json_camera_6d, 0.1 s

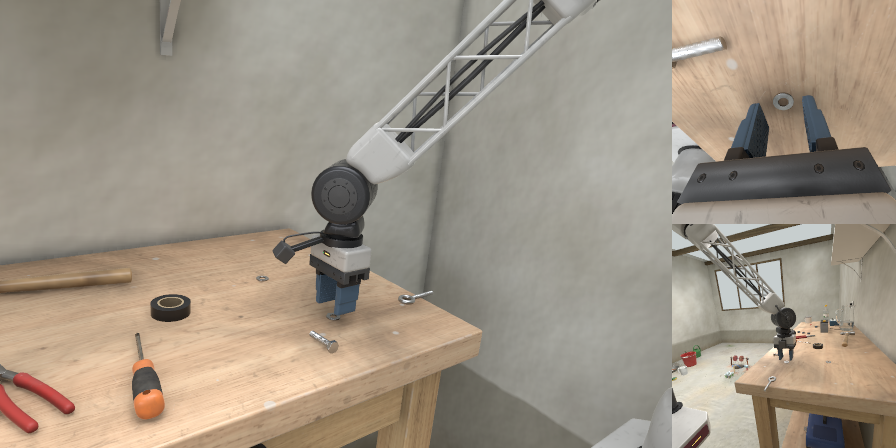R 0 127 861, -8 96 28, -60 -27 75, 41. Camera 1275, 8 -96 -28
{"arm": {"position": [0.000, 0.127, 0.861], "rotation": [-0.792, 0.105, -0.601, -0.604, -0.271, 0.749], "gripper": 0.041}}

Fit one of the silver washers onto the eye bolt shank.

{"arm": {"position": [0.000, 0.129, 0.861], "rotation": [-0.792, 0.105, -0.601, -0.605, -0.271, 0.749], "gripper": 0.041}}
